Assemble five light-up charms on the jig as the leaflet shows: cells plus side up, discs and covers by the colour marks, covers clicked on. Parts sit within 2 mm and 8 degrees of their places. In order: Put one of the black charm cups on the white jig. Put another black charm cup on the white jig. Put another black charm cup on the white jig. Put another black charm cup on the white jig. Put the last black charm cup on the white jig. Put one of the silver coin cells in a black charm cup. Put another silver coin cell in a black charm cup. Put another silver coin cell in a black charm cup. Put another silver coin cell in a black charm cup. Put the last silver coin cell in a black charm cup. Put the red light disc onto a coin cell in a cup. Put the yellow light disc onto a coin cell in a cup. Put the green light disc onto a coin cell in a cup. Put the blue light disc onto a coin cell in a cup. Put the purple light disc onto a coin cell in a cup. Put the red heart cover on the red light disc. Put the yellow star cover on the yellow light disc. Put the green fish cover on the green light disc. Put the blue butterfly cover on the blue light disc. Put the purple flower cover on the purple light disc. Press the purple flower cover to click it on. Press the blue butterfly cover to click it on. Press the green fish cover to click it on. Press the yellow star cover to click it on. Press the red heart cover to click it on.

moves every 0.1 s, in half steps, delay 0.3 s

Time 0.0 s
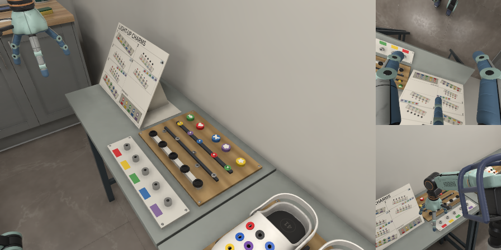C539 R394589439500600500456500590142t500418647i571541647m429541647e337495380

hold
B502498500
B508494500
B516489500
B523483500
B530478500
B537473500
B542470500
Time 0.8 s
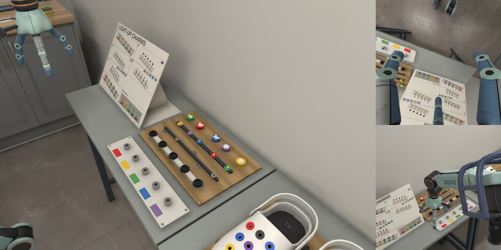C539 R401589438501600500456500590142t500418647i571541647m429541647e344495379

B545467499
B547466499
B548465500
B549464500
B547465500
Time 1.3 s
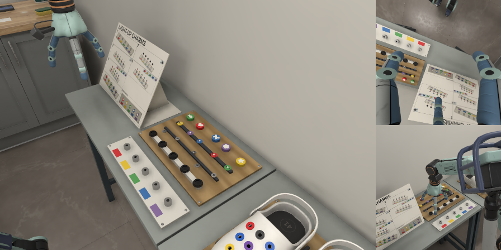C539 R427589433501600500457500590142t500418647i571541647m429541647e366495375

B545467500
B542470500
B537474500
B531477500
B524482499
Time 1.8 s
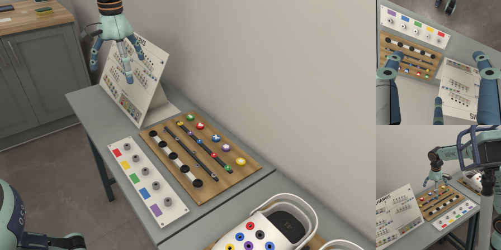C539 R461589427500600500457500590142t500418647i571541647m429541647e403495368

B517487499
B509493500
hold
hold
hold
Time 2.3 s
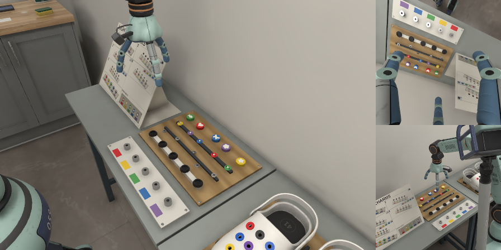C539 R475589424500600500457500590142t500418647i571541647m429541647e417495366

hold
hold
hold
hold
hold
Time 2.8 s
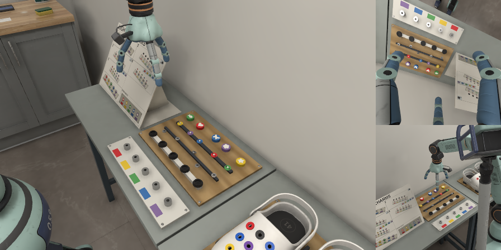C539 R475589424500600500457500590142t500418647i571541647m429541647e418495365

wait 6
Rt500511500i491495500m509495500
Rt500512500i490494500m510494500
R498500502500502500500t500511499i491495499m509495499
Rt500507499i491495499m509495499
R498500502500504500500t500506500i490495500m510495500
R496500504500506500500t500505500i489494500m511494500
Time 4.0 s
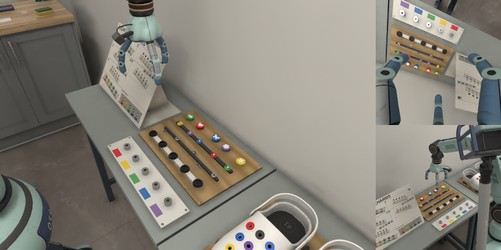C539 R475589424500600500457500590126t500429647i562536647m438536647e418495365

R495500506500508500500t500506500i489494500m511494500
R495502506500510500500t500507500i490494500m510494500
R493506507500510500500t500508500i490494500m510494500
R491510507500510500500t500508500i490494496m510494496
R491516507500512500500t500509500i490494492m510494492
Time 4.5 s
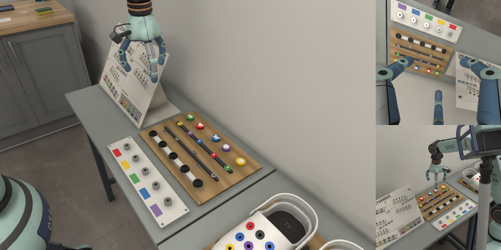C539 R474589426501600500463500593094t500440646i545527647m455527647e418495366

R493524507500512500500t500509500i489493487m512493487
R493534509500512500500t500510498i491495490m509495490
R491542509500512500500t500512492i496498494m504498494
R491552509500512500500t500512489i498499498m502499498
R491558507500512500500t500511491m500500499
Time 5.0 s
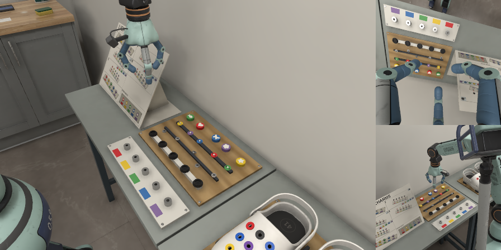C539 R472595428501600500473500596058t500454646i529516635m472516635e418496368

R493566507500512500500t500511497i490494495m510494495
R493568507500512500500t500497504i499499500m500499500
R493570507502510500500t500498500
R493570505502508500500t500502496i499500500m501500500
R495570506500508500500t500512492i488493493m512493493
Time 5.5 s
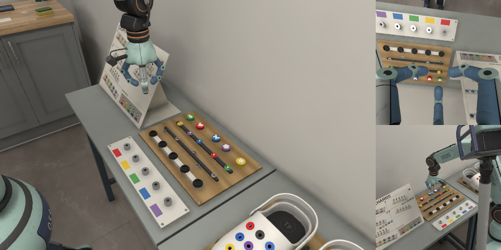C539 R470609430500600500483500599038t500471636i523513631m477513631e421499372

R496568504500506500500t500502497i502501501m498501501
R498566504500504500500
R498564502t500495501m492505504
R498558500i504502501
R500552500
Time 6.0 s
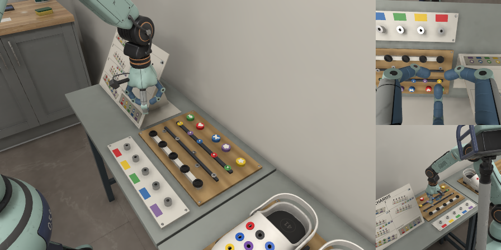C539 R468628431500600500490500600033t500473632i520512630m479512630e427505380

R500540500
R500532500
R500522500
R500516500
hold
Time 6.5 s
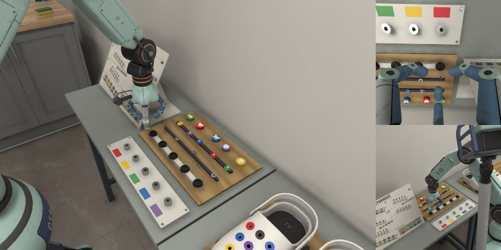C539 R468643431500600500491500600045t500470633i526515633m474515633e433513387

R500502500
R500500500
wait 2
R502504502500502500500
R503510506
R505524513
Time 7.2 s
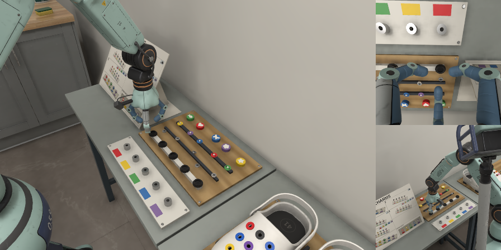C539 R468645431500600500491500600045t500470633i526515633m474515633e434514388

R505536514
R505544511500502500500
R502546504
R502540500
R500532500
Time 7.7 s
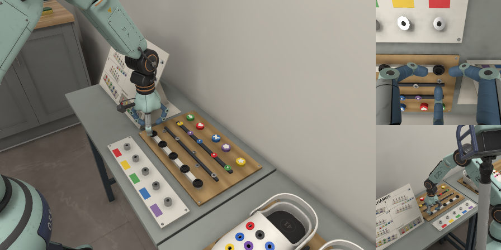C539 R469651434500600500492500600045t500470633i526515633m474515633e436518391

R500522500
R500510500
hold
hold
hold
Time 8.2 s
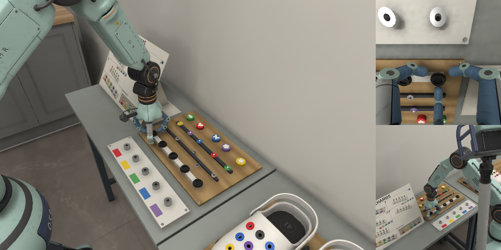C539 R469660434500600500492500600045t500470633i526515633m474515633e440524395

Rt500503500i496498500m504497500
hold
Rt500503500i496498500m504497500
Rt500506500i496498500m505498500
Ri496498500m501500500
Ri496497500
Rt500503500i496497500
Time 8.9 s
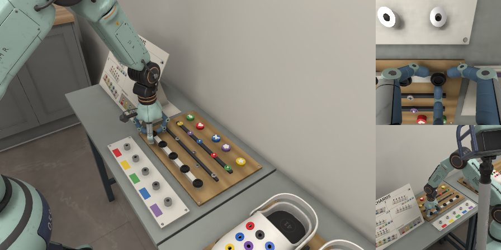C539 R469660434500600500493500600037t500472633i523513633m477513633e440524395

Rt500503500i496497500
Rt500504500i495498500
Rt500504500i499500500
Rt500499499i499500499m502499499
Rt500501498i496498497m505497497
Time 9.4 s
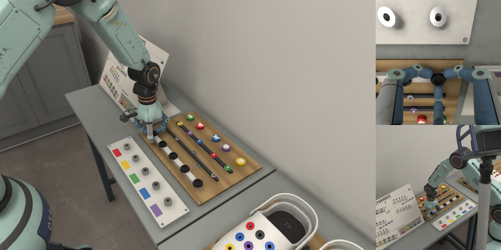C539 R469660434500600500492500600028t500479633i517510633m478513633e440524395

Rt500502497i494496496m507496496
R500498500m506497497
R500494500i496498498m505498498
R500484500t500502499i497499499m503498500
R500470498m503498499
R494466495
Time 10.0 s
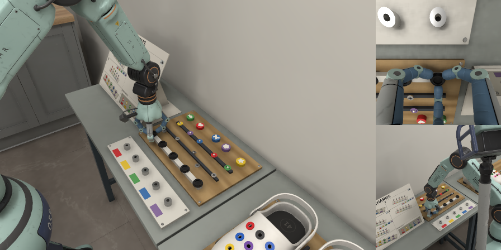C539 R469659434500600500493500600024t500480632i515508631m479512631e439524395

R485468491
R462480476
R443492463498500500500
R436498458
R437500460
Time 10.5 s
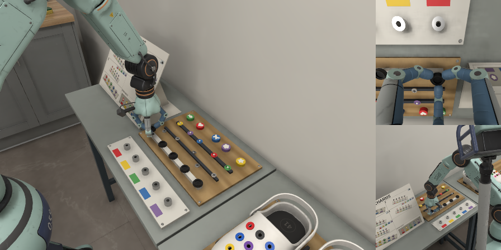C539 R467652432500600500492500600024t500481632i515508632m479512632e435517391

R456502472
R475502484
R491502493
hold
R500500500m503497498
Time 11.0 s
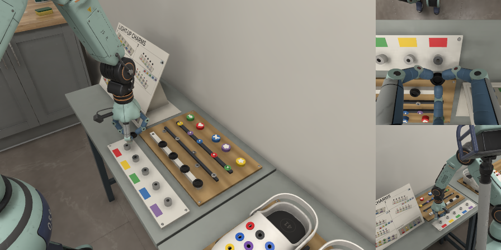C539 R453652423501600500492500600024t500481632i515508632m479512632e430512388

hold
hold
R496502498
R490506495m503497498
R485512491
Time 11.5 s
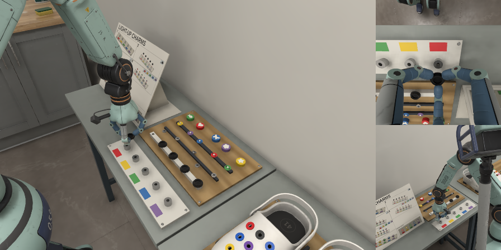C539 R452652422500600499492501600024t500480632i515508632m479512632e430512388

R483518488
R489522493
R494524495
R498522498
R500516500
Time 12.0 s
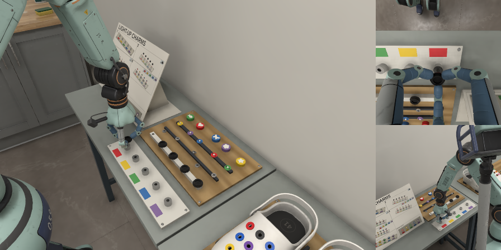C539 R449655420500600499492501600024t500480632i515508632m479512632e430513390

R500512500
hold
hold
Ri498499499m502497499
Rt500501500i499500500m501499500
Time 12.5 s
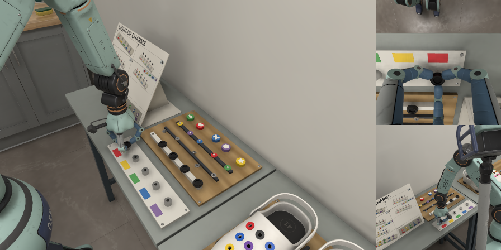C539 R448659420500600499492501600024t500480632i515508632m479512632e432515392

Rt500499500i501501500m499501500
Rt500496500i503502500m497502500
Rt500494500i505503500m495503500
Rt500491500i511506500m492504503
Ri509506501m496502501
Rm499501500
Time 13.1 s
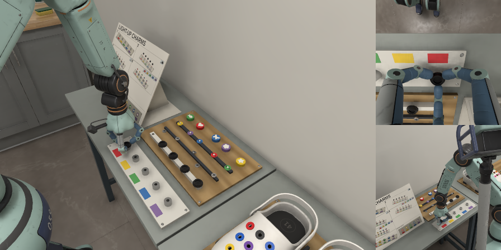C539 R448659420500600499492501600026t500479632i516508632m478512632e432515392

hold
R500498500
R500492500t500499501
R500482500
R500474500
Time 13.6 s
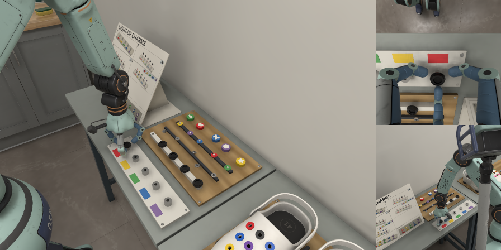C539 R448659420500600499492501600044t500470632i526515633m473516633e432515392

R506470501
R516470500
R540478500
R564490500
R586498500
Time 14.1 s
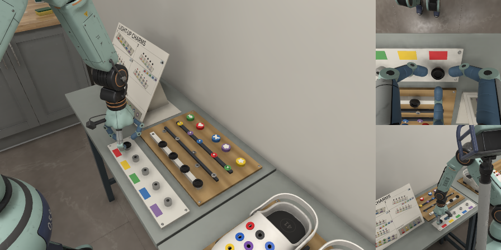C539 R449653420500600499492501600045t500469633i526515633m473516633e430511388

R595504499
R591506498
R576506499
R548504500
R524502500
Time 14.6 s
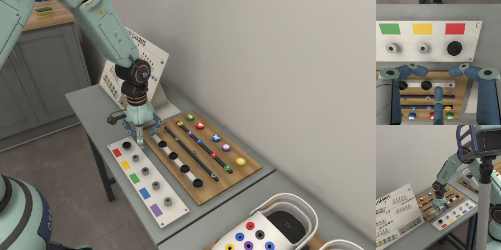C539 R467651420500600499492501600045t500469633i526515633m473516633e437514386

R510500501
hold
hold
hold
hold
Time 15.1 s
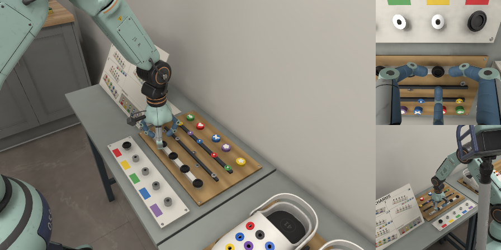C539 R479652420500600499492501600045t500469633i526515633m473516633e442518385

hold
R498500500
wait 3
R500504500502500500500
R500508500
R500518498
R500526498
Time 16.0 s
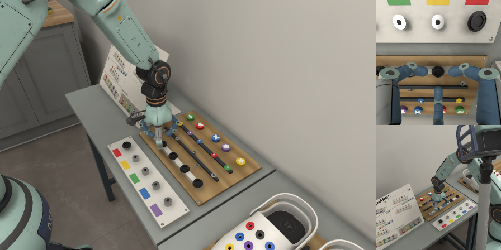C539 R479652420500600499492501600045t500469633i526515633m473516633e442518385

R500526500
R502524500
R500516500
R500510500
hold
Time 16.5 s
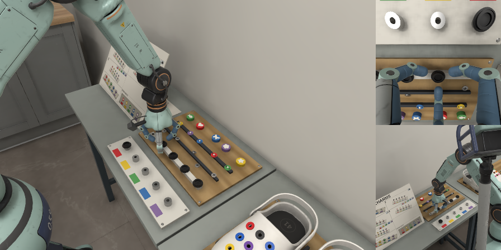C539 R478657420500600500492500600045t500469633i526515633m473516633e444521387

hold
hold
Rt500503500i496497500m504497500
hold
Rt500505500i495498500m504497500
Rt500506500i495498500m504498500
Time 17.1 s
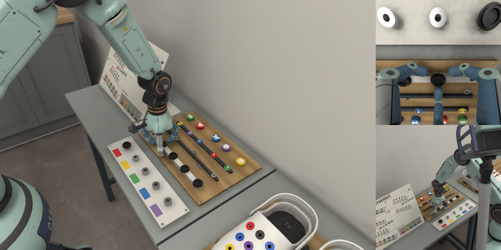C539 R479660420500600500492500600044t500470633i525515633m474515633e445523388

Ri495498500m501500500
Rt500504500i496497500
Rt500503500i496497500m499500500
Rt500503500i496497500
Rt500504500i495497500
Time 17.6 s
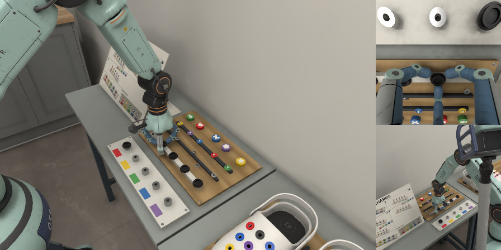C539 R479660420500600500492500600031t500477633i519511633m477513633e445523388

Ri499500500
Rt500500499i498499499m503499499
Rt500501498i495498496m506497497
Rt500503497i493496495m508496496
hold
R500500500t500501499i495499498m504498499
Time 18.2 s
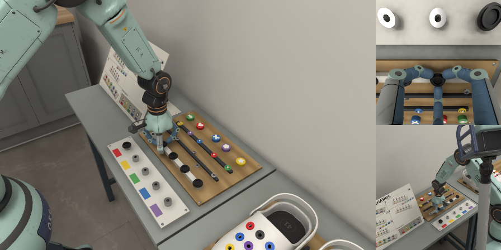C539 R479660420500600500492500600027t500481633i515509633m476513633e445523388

R500498500
R500488500m502498499
R500476500
R496470496
R491468493
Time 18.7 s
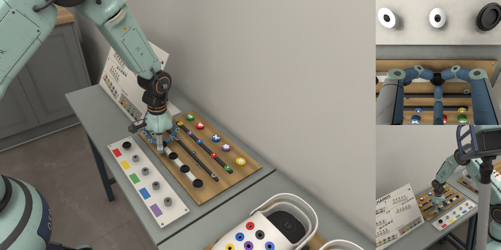C539 R479659420500600500492500600023t500481632i514506632m479512632e445522387

R475474484
R453484469
R439496460
R434500458
R443502465
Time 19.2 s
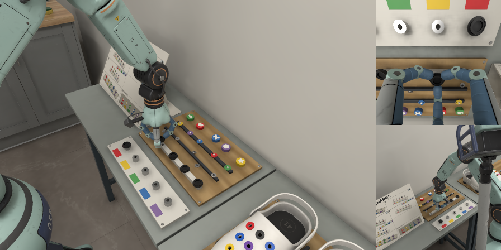C539 R476652418500600500492500600023t500481632i513507632m478511632e441516384

R466502477
R485502489
R496500498498500502500
R500500500
R500500500
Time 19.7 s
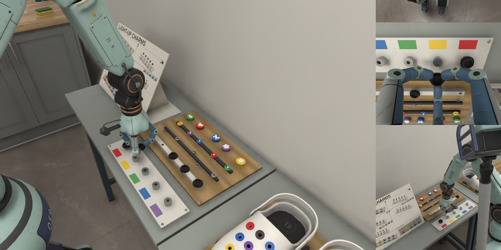C539 R461652408500600500492500600023t500481632i513507632m478511632e435510380

hold
R498500500
R494504497
R487508493
R481514488
R483520488
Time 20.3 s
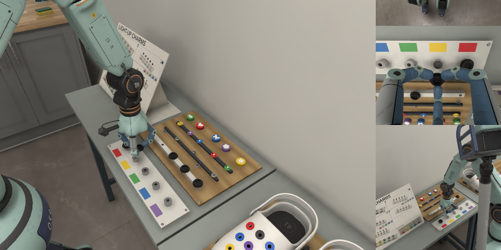C539 R461652408500600499492501600023t500481632i513507632m478511632e435510381

R490524495
R496524498
R498520500
R500514500
R500510500t500501500m504498498
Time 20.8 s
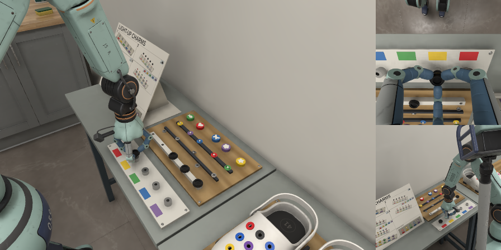C539 R457656406500600500493500600023t500481632i513507632m478511632e436512382

hold
hold
Ri498500499m503498499
Rt500501500i499500500m501499500
Rt500499500i501501500m499501500
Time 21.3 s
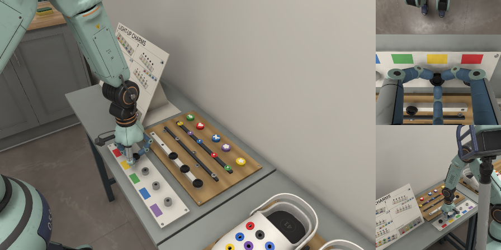C539 R457659406500600500492500600023t500481632i513507632m478511631e438514384

Rt500496500i503502500m497502500
Rt500494500i505503500m495503500
Rt500490500i512507500m492505505
Ri511506501m496503503
Rm500501500
Rt500499501
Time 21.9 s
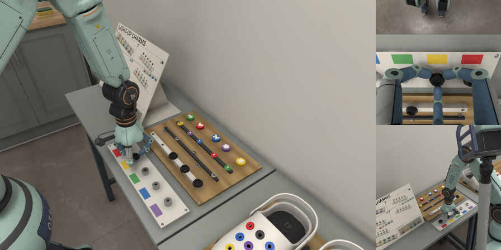C539 R457659406500600499492500600032t500476632i517509632m475514632e438514384

R500496500i501501500
R500492500
R500484500
R500474500
R506468501
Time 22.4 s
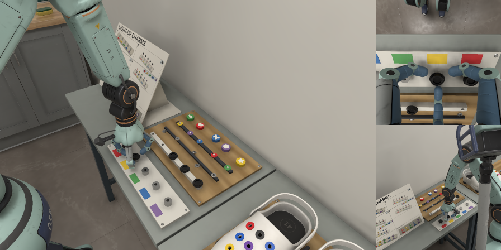C539 R457659406500600500492500600045t500470633i526515633m473515633e438514384

R516470500
R540480500
R566490498
R587500498
R597504499
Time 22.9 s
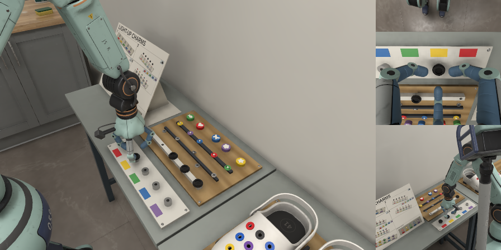C539 R460652406500600500492500600045t500470633i526515632m473515633e435510380

R593506499
R574506499
R548504499
R526502498
R510500499
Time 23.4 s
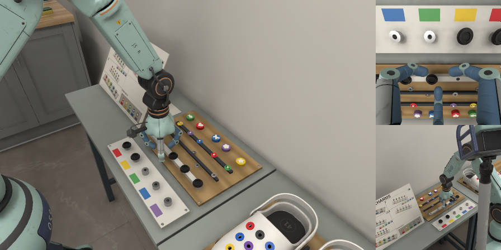C539 R483652406499600499492501600045t500470633i526515632m473515633e444515378

hold
hold
R500504500
R500508500
R500518500
R500524500
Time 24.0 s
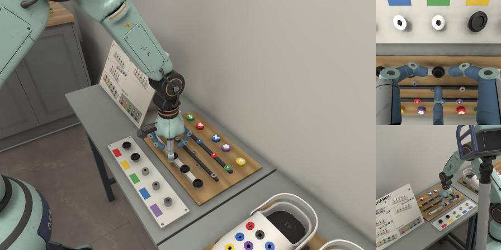C539 R488652405500600499492501600045t500470633i526515632m473515633e447518378

R500526500
R500524500
R500516500
R500508500
hold
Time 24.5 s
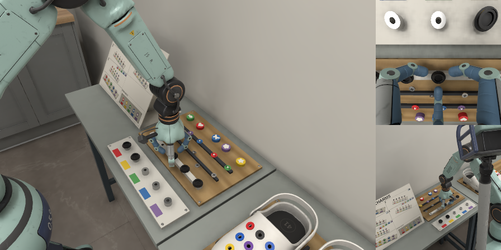C539 R488658405500600499492501600045t500470633i526515632m473515633e449521379

R500502500
hold
R500500500
Rt500507500i496498500m505498500
hold
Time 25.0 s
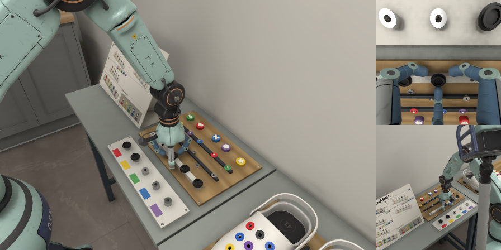C539 R488660405500600499492501600045t500470633i526515632m473515633e450523380

Ri496498500m505497500
Rt500503500i496498500m504497500
Rt500503500i496498500m500500499
Ri496498500m499500499
Rt500503499i496498500
Rt500503500i496498500
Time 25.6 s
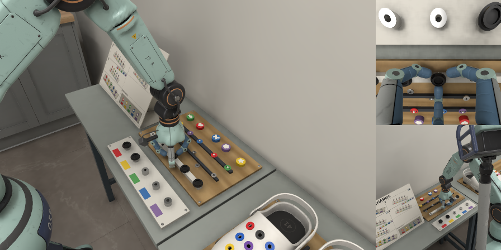C539 R488660406500600499492501600034t500477633i522512632m477513633e450522380

Rt500503500i496498500
Rt500503500i496497500
Rt500499500i499499500m501500500
Rt500500498i497498498m505498498
Rt500503497i495497496m507496497
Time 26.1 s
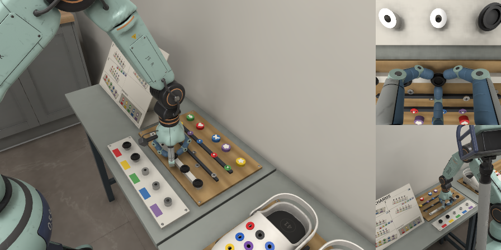C539 R488660405500600499492501600027t500482633i516509633m476514633e450522380

hold
R500500500t500501499i497499498m503498498
R500500500t500501500m502498500
R500494500
R500482500
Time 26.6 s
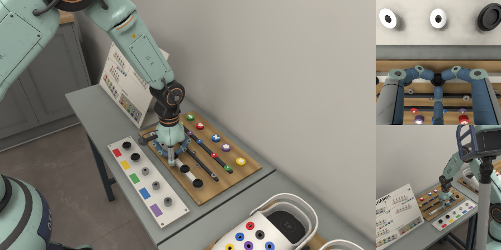C539 R488659405500600499492501600023t500482631i514507631m479512631e450522380

R500472500i498500499m502498499
R494468495t500501499
R485470491
R464478477
R443490465
